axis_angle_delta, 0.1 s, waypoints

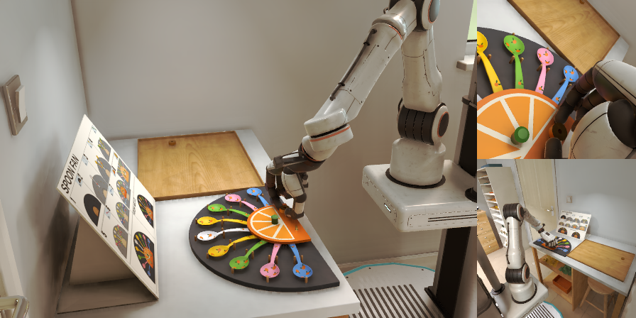R 506 213 27, 0 0 -100, 34 -94 0, 11, tips 23 42 155, 25 86 157, 9 62 96, -14 58 86, -30 58 78. Base. Camera 732 1252 627, -10 -91 -39, -99 12 -2

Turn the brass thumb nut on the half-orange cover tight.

position: 0.2 0.0 0.1; rotation: 0.01 0.00 1.00 47.3; gripper: 1.5; thumb: 0.0 -0.3 0.0; index: 0.0 0.2 0.0; middle: 0.0 0.0 0.0; ring: 0.0 0.0 0.0; little: 0.1 0.0 0.0
base: 0.0 0.0 0.0
